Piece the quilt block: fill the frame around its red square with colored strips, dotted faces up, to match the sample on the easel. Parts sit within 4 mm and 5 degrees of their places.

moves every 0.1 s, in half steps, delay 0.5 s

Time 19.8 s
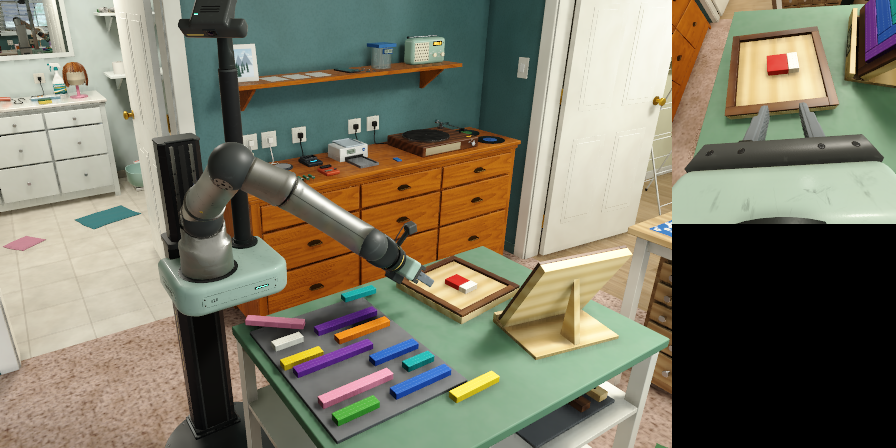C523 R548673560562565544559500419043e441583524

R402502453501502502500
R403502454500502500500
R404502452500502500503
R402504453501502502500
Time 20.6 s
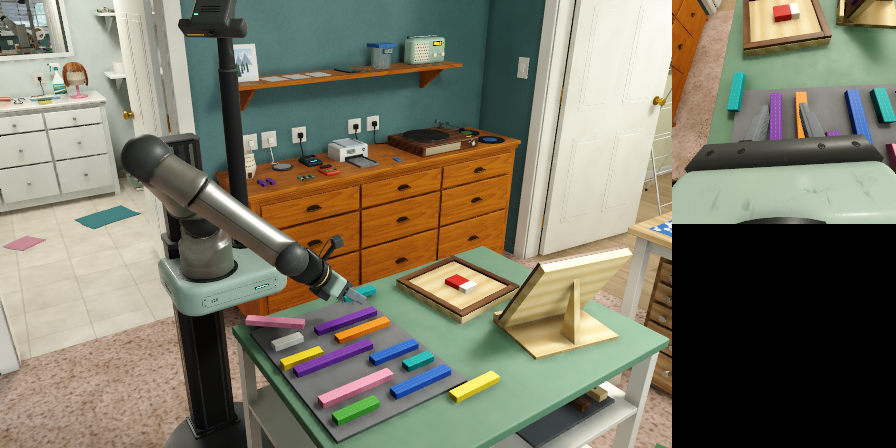C523 R501672537563566541555499417046e394577519

R407512457501502502500e442502527
R421518463e455508517
R440522473e469512505
R472526486e485516492
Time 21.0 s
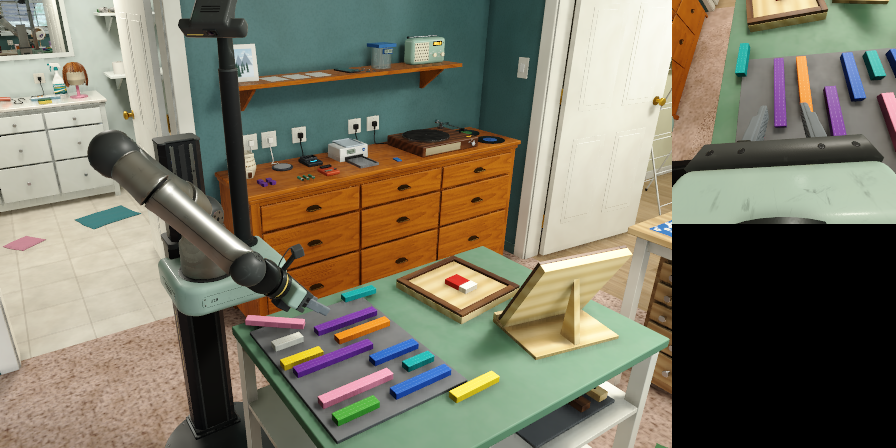C523 R482673528563566540553500415046e381576523

R497526499
R507518505
R505510504
hold
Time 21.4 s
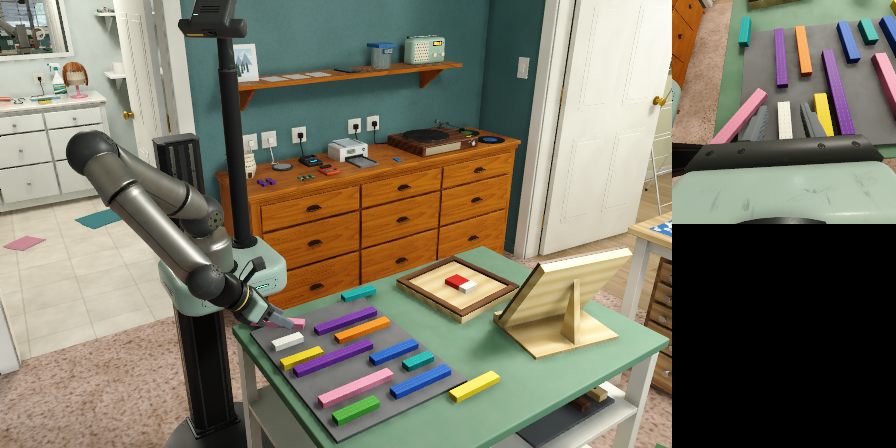C523 R463677519564567539552500414046e367577528

hold
hold
hold
hold
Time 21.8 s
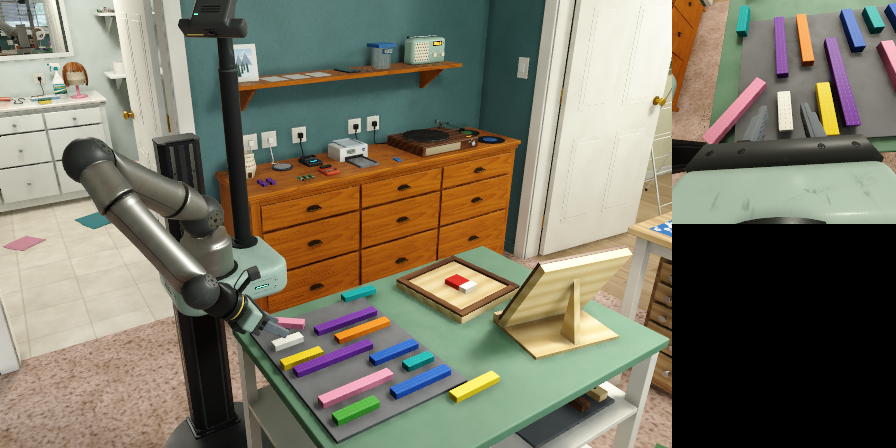C523 R462681519564567539552500415046e365580526

R510514506498500501500
R520530512
R520532512
R513524507499500498490
R507516505
R504508503
